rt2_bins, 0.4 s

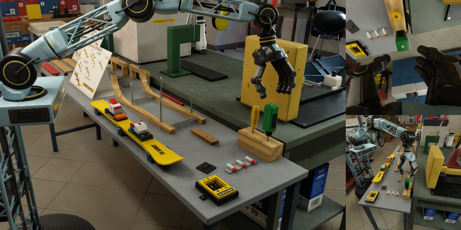R 1002 -157 289, 14 -22 -97, 98 19 10, 67, tips 0 -46 176, 30 43 178, 0 44 178, -30 43 178. Base. Camera 432 -1310 722, 14 91 -40, 99 -16 0

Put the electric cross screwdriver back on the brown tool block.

1 128 128 128 128 128 128 144 128 128 128 128 128 128 128 128 128 128 128 128 128 128 128
